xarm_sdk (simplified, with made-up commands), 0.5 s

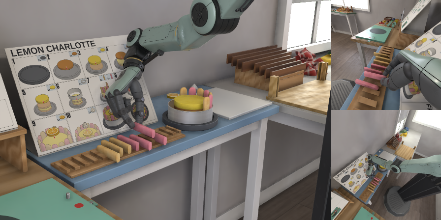R 356 -397 57, -22 40 -89, 91 42 -4, 0, tips 20 43 148, 22 69 150, 8 52 80, -14 49 71. Base. Camera 590 749 486, -26 -91 -32, -96 27 2
arm.set_servo_cartesian([355.9, -397.4, 56.8, -177.6, -27.3, 113.9])
arm.set_gripper_position(0)
arm.move_thumb(19.8, 43.5, 148.0)
arm.move_index(21.5, 69.3, 149.7)
arm.move_middle(8.2, 52.0, 80.2)
arm.move_ring(-13.5, 49.4, 71.2)
base.move(0.0, 0.0, 0.0)

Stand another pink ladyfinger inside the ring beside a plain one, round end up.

arm.set_servo_cartesian([354.2, -429.5, 81.3, -166.8, -17.4, 96.4])
arm.set_gripper_position(4)
arm.move_thumb(20.8, 51.8, 145.6)
arm.move_index(22.7, 62.2, 147.1)
arm.move_middle(8.2, 53.0, 76.5)
arm.move_ring(-13.5, 50.5, 67.7)
base.move(0.2, 0.0, 0.0)
